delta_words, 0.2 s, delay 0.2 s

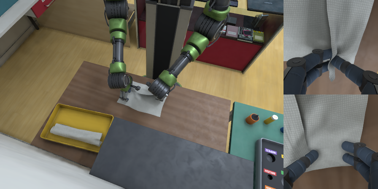R -107 876 482, -3 100 -6, -35 -6 -93, 39, tips 0 -29 145, 12 26 147, -12 27 147. L 90 861 460, 2 100 6, 35 -6 93, 0, tips 0 9 142, 12 -2 144, -12 -2 144. Base. Camera 902, -2 88 48, 100 2 0

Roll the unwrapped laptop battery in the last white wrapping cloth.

R left 3 up 15 near 9 tipnear 1 open 5t500499500i500503500m500502500 L right 0t500487494i500511495m500512494
